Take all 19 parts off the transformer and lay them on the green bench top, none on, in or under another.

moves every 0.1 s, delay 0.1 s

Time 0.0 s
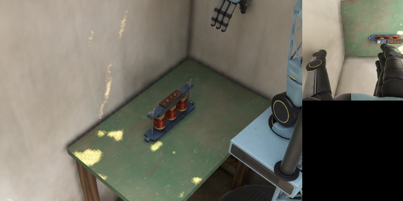C545 R592754643500600501428500431152t500408676i530590678m500590678r470590678e631654538

hold
Ri500503499r500503499
Ri500513494r500513494
Ri500520490r500520490
Ri500528483r500528483
Ri500522485r500522485
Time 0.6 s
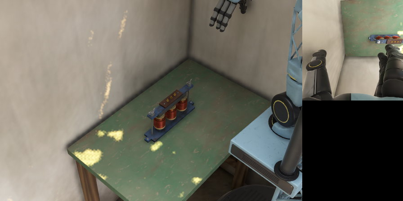C545 R592754642500600500428500431152t500408676i530605671m500590678r470605671e631654538

Ri500512491r500512491
Ri500506495r500506495
Ri500503497r500503497
hold
R495501496500504500500t500504500i500502498m500497500r500502498
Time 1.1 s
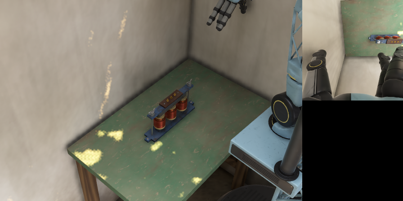C545 R592754642500600500428500431152t500407676i530622660m500590678r470622660e631654538

R486504490500509500500t500507500m500493500
R478509484500515500500t500510500m500490500
R473513481500518500500t500510500m500490500
R473517480500519500500t500510499m500490499
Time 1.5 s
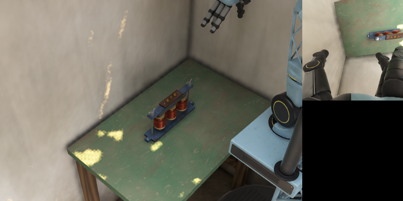C545 R586757638500600501418501443142t500416676i530622660m500581679r470622660e630653537

R473519480500519500500t500508499m500490499
R473520480500520500500t500507500m500489500
R473521480500520501500t500506500m500489500
R474522481500519501500t500507500m500489500
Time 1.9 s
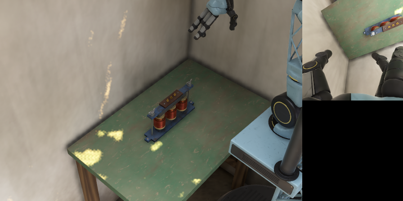C545 R575765630501600501405501468119t500425676i530622660m500568678r470622660e628653536

R475523481499519501500t500507500m500489500
R476524482499519500500t500508500m500489500
R476525483500519500500t500508500m500489500
R477525483500519500500t500509500m500488500
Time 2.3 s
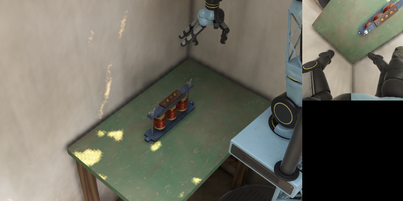C545 R563776622501600500400501499095t500434676i530622660m500553678r470622660e624654539

R478526483500520501500t500509500m500488500
R479528484500520501500t500509499m500488500
R480530485500519501500t500509500m500488500
R481531486500519500500t500509500m500488500
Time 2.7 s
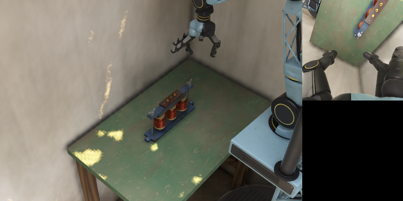C545 R554787615500600500404500527071t500444676i530622660m500539678r470622660e618656543

R483531488500519500500t500510500m500495500
R485533489500519501500t500511500m500495500
R488535491500519501500t500512500m500496500
R491535493500519501500t500512500
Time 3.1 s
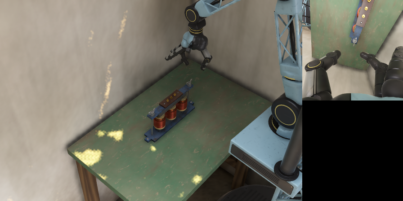C545 R548801611500600500415500552052t500456676i530622660m500531678r470622660e610659548

R494535495500518500500t500512500
R497528497501514500500t500503499m500495499
R499518499t500508498i500499500m500485496r500499500
R501508500t500502500i500503497m500501500r500503497
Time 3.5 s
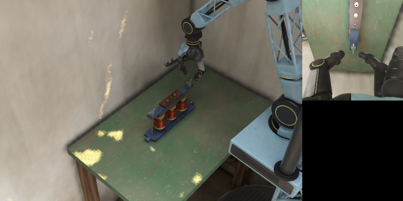C545 R546813609501600500427500568036t500465675i530621660m500524677r470621660e604662552

Rt500502500m500501500
Rt500502501i500505496m500508502r500505496
Ri500505496r500505496
Ri500504496r500504496
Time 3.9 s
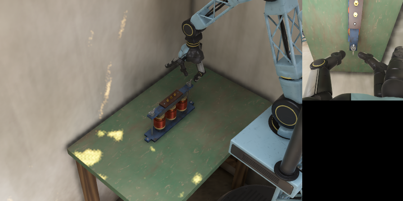C545 R546813609500600500426500568036t500468676i530623659m500528678r470623659e603662552

R500500500i500502498r500502498
Ri500502498r500502498
Ri500504496r500504496e498497504
R500501500e496494506
Re494492507
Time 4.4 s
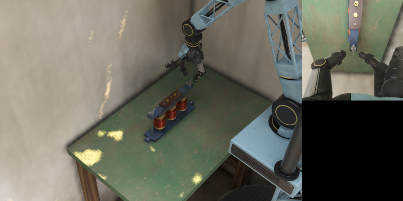C545 R546813609500600500426500568036t500469676i530622659m500528678r470622659e603661553

Re492492507
Re492490507
Re491489509
Re490488510
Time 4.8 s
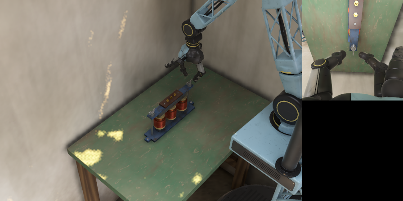C545 R546814609500600500426500567036t500469676i530622659m500528678r470622659e599657557

Re489487511
Re488487511
Re488487511
Re489487511
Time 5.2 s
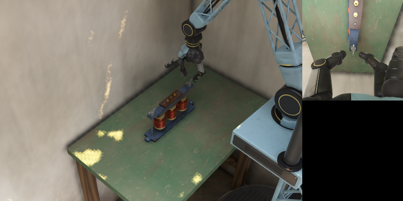C545 R546814609500600500426500567036t500469676i530622659m500528678r470622659e595652561

Re489488512
Re489488511
Re488489511
Re489489511
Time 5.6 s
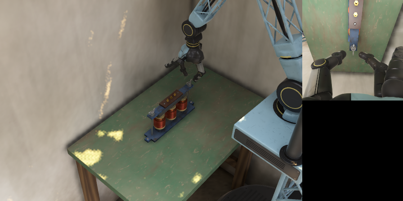C545 R546814609500600500426500567036t500469676i530622659m500528678r470622659e591648565

R501499500e489489511
R501499500e489489511
Re488490511
Re488491511
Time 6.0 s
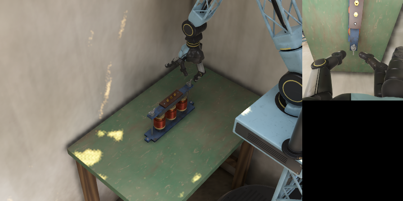C545 R546814609500600500426500567036t500469676i530622659m500528678r470622659e585643571

Re489492511
R500499500e492493509
Re494495506
Re496496504
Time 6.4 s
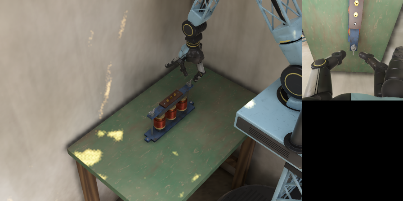C545 R546814609500600500426500567036t500469676i530622659m500528678r470622659e581640574

R500499500
hold
hold
hold
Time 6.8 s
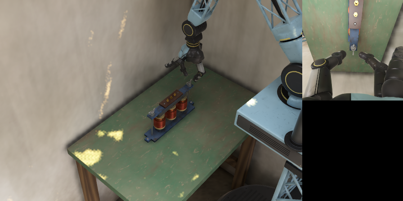C545 R546814609500600500426500567036t500469676i530622659m500528678r470622659e581640575

hold
R499512502
R497523504
R499524511
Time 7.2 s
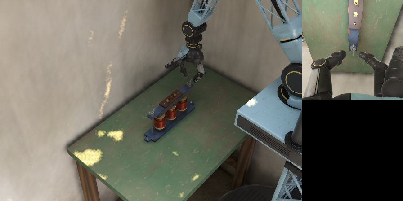C545 R546818610500600500426500567036t500469676i530622659m500528678r470622659e578643578

R500515517
R495506524500500501500
R485501527
R472500516
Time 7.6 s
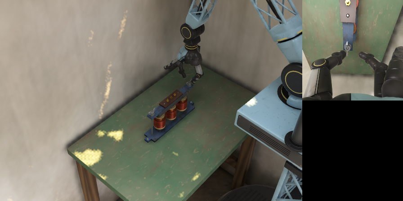C545 R543822619500600500426500567038t500467676i530622659m500528678r470622659e577648584

R467499498
R475499478t500503499
R491499466t500503499
R513499469
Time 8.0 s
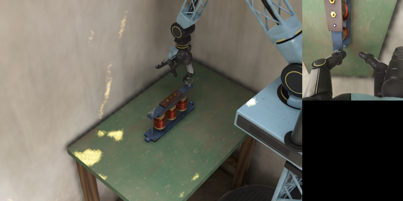C545 R534822614500600500426500567034t500471675i530622659m500529678r470622659e572649579

R529499481
R533500503
R526500521t500497501
R506500531t500496501
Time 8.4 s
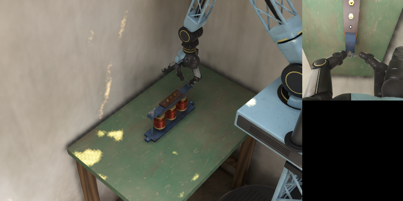C545 R543822611499600500426499567034t500471675i530622659m500529678r470622659e575646579

R487499530
R472500515
R467500497
R477499478t500503499
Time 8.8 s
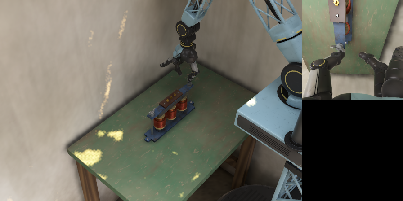C545 R539822621500600500426500567039t500466676i530622659m500529678r470622659e576649584

R492499465
R513499469t500501500
R529499483
R533500505
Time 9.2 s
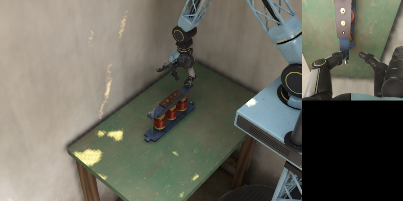C545 R539821609500600500426500567034t500471675i530622659m500529678r470622659e574646578

R524500522t500498501
R504500531t500498501
R485500529
R471500514
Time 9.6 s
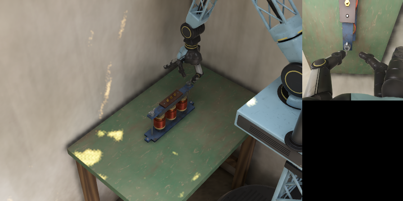C545 R543821619500600500426500567039t500466677i530622659m500529678r470622659e578648584

R468499495
R478498477
R493499466t500502499
R515500471
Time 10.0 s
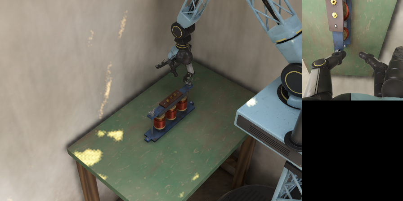C545 R534821615500600500426500567036t500470676i530622659m500529678r470622659e573649581

R530500484t500499500
R532500506
R522499524t500497501
R503500532
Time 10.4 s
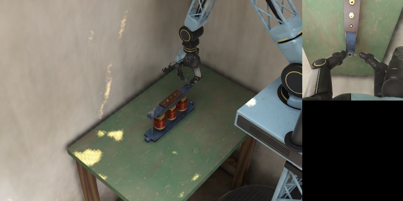C545 R545821613499600500426499567036t500469676i530622659m500529678r470622659e578646581

R484500529
R470500512
R467499493
R479499475t500503499
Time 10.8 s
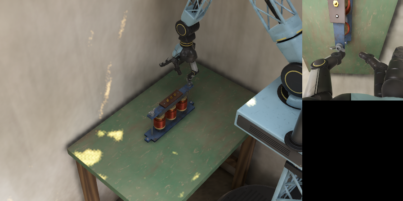C545 R538821620500600500426500567039t500466676i530622659m500529678r470622659e576649584

R495499466
R517499472
R530499487
R531500508
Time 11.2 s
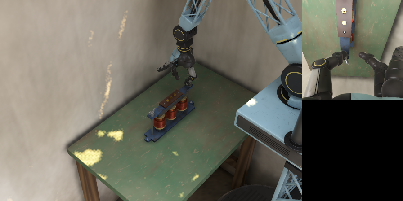C545 R540820609500600500426500567034t500471675i530622659m500529678r470622659e575646578

R521500525t500497501
R501500531
R483500528
R469500511
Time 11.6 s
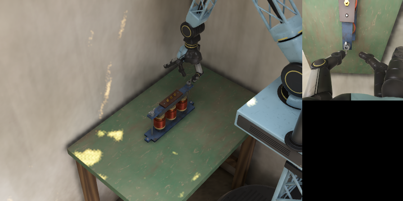C545 R543820618499600500426500567038t500467676i530622659m500529678r470622659e579646583

R469501491t500501500
R482499474t500501500
R499499468
R519499476
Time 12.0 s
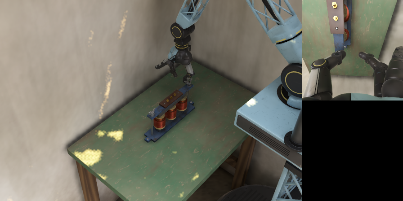C545 R534821614500600500426500567037t500468676i530622659m500529678r470622659e573649580

R531500490
R529500511
R520500524
R512501517
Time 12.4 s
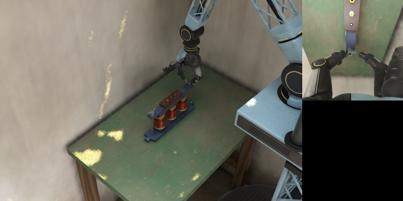C545 R545820614499600500426499567037t500468676i530622659m500529678r470622659e578646581

R509502500
R502504485
R496505480
R494504487
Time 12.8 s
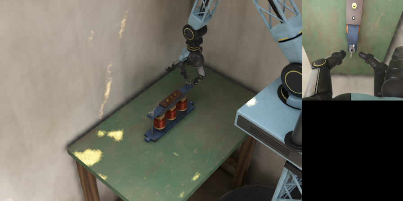C545 R546822610499600500426500567037t500468676i530622659m500529678r470622659e577646581

R497501495
hold
hold
R500501499t500502500i500502498m500499500r500503498
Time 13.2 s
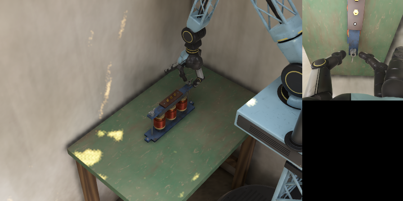C545 R546822609500600500426500567037t500468676i530622659m500529678r470622659e577646580

Rt500506500m500495500
R500501500t500509500m500492500
Rt500511500i500503497m500489500
Rt500512500m500489500
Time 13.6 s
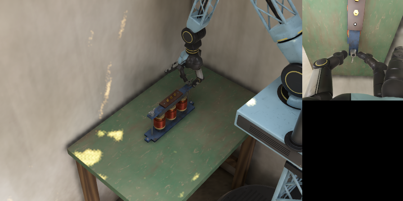C545 R545823609500600500426500567026t500474676i530621660m500523678r470624657e576646580

Rt500504499i500503497m500496499r500499501
Rt500504498i500500499m500493497r500494505
Rt500504497i500495504m500491496r500493506
Rt500506498i500493505m500489497r500492506
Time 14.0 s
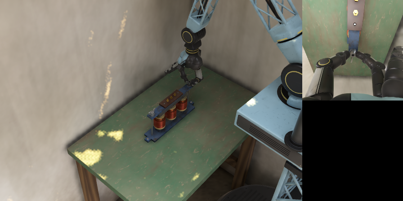C545 R545823609500600500426500567013t500481675i530617664m500518678r470620661e576646580

Ri500494504m500490497r500492506
R501497499i500497502m500490497r500492506
R501493499t500506498i500499500m500488496r500492505
R502482500r500492505
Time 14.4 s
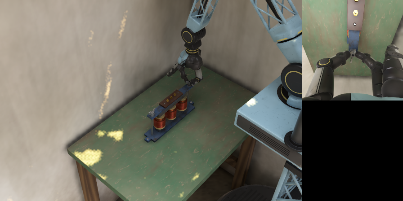C545 R545822609500600500426500567012t500482675i530606671m500518678r470612667e576646580

R506476500r500492505
R520489503r500492505
R535510506t500505498m500490496r500492505
R542526511t500504499m500492497r500493504
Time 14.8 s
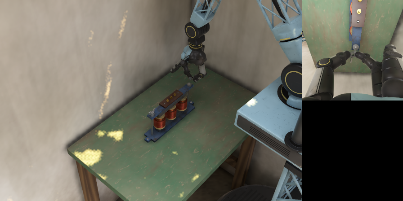C545 R553818610500600500426500567012t500482675i530602674m500517678r470601673e583642580

R540532514t500502499i500508495m500495498r500497501
R536535515i500510494r500503498
R532537517t500503499m500494498r500505497
R528540518t500505499m500493498r500503498
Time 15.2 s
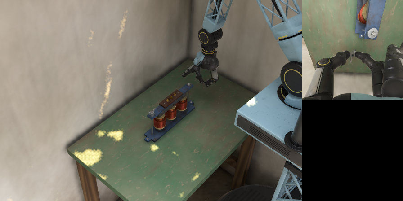C545 R566830615500600500426500567013t500481675i530609670m500517678r470600674e585648590

R525542517i500501499m500492497r500499500
R519545514t500506498i500498502m500491497r500496502
R514547511t500507498i500496503m500489496r500495502
R508544507r500496502
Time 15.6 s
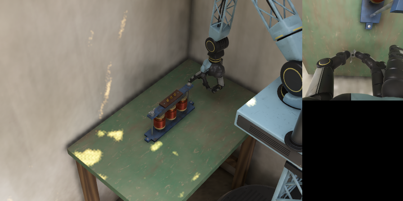C545 R576850622500600499426500567012t500482676i530610669m500517678r470598674e586667609

R504538504i500498501m500488496r500497502
R501526501
R500515499
R500506499
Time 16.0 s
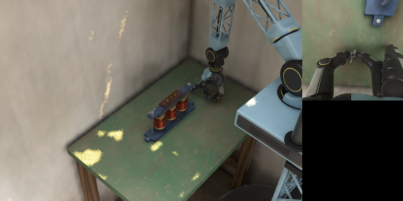C545 R577862623500600499426500567012t500482676i530604673m500517678r470596676e583678615

hold
hold
hold
R500500500t500504499i500503498m500494498
R500501500t500501500i500501500m500499500
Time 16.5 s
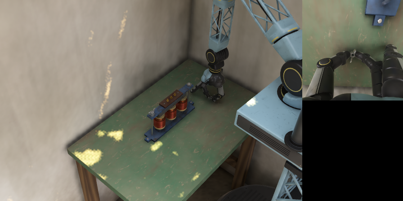C545 R577863623500600500426500567012t500482676i530603673m500517678r470595676e583679615

Rt500499500m500501500
R500500500
R500497500t500499499i500501500m500500499
R500493500t500498500m500501500r500502499
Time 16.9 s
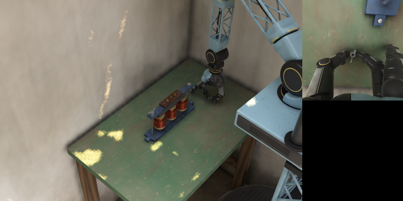C545 R577863623500600500426500567015t500480676i530604673m500519678r470595676e583679615

R500481500t500494500i500503498m500505500r500505497
R499468500t500491500i500509494m500508500r500517491
R494457498t500490500i500516489m500510500r500519489
R488454495i500513491r500517489
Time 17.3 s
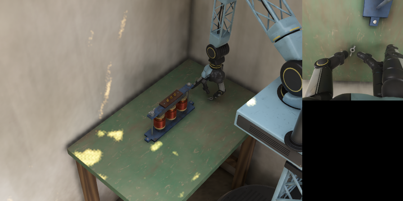C545 R576851623499600500426499567030t500473676i530610669m500526678r470610669e586668609

R479455491i500507495m500504500r500510492
R472459487i500505496r500509492
R466464485i500506495r500507494
R463468484
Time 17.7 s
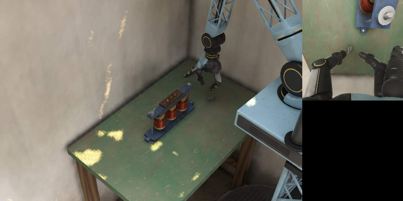C545 R568836619499600500426499567037t500469676i530618663m500530678r470621660e585656599

R460471483i500505495
R459476482
R463485483i500503497
R470494486i500505496
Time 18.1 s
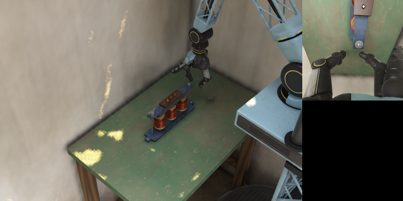C545 R552825612500600500426499567038t500469676i530620661m500530678r470624657e580647585

R482503493
R493508498
R500507500i500501499
hold
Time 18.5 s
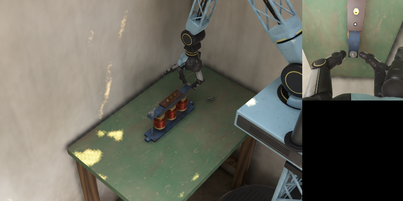C545 R545826609500600500426500567038t500469676i530625657m500530678r470624657e574648581

hold
hold
Rt500502500m500498500
R500500500t500506500m500494500
Rt500509500m500491500
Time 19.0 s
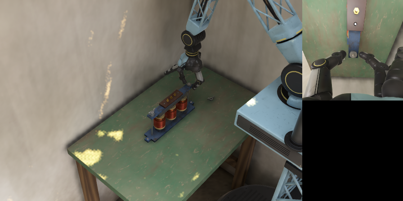C545 R545826609500600500426500567037t500469676i530625657m500529678r470624657e574649582

Rt500511500m500489500
Rt500502499m500498499
Rt500501499i500498502m500495498r500498502
Rt500501498i500495504m500494496r500495505
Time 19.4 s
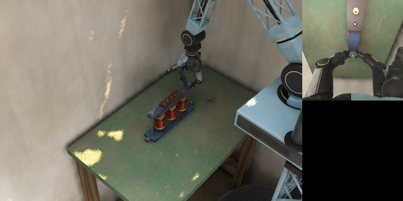C545 R545826609499600500426500567023t500477676i530625657m500524679r470624657e574649582

Rt500504499i500494505m500491498r500494505
R501498500i500495504m500492498
R501497499t500504499i500493505m500492498r500496503
R500496499t500504499i500492506m500491497r500494504
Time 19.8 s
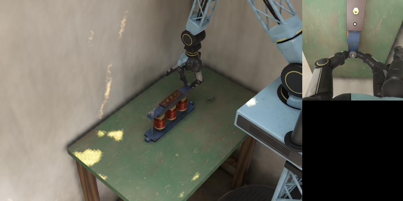C545 R545826609499600500426500567020t500478675i530619662m500522678r470619662e575648582

R500494500t500505499i500492506m500489497r500492506
R501489500t500505499i500492505m500488496r500492505
R501478499t500505498i500493504m500487496r500492505
R501472502t500504499i500494504r500493504
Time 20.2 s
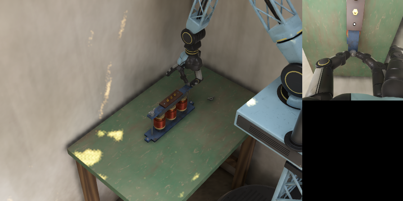C545 R545823609500600500426500567010t500482674i530610668m500516676r470611668e576647580

R500485519t500505499i500493504m500494499r500492505
R500503528t500497502i500519486m500507504r500518487
R500509521t500495502m500507504
Rt500500501i500516489m500500501r500515489
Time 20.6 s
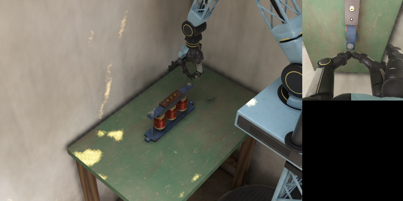C545 R546818617500600500426500567002t500485674i530613666m500511676r470613666e580645582

Rt500499501i500507494m500502501r500506494
Rt500501500i500501499m500498499r500502498
R500501502t500499501i500502498m500504501r500503498
R500499499t500497501i500501499m500506501
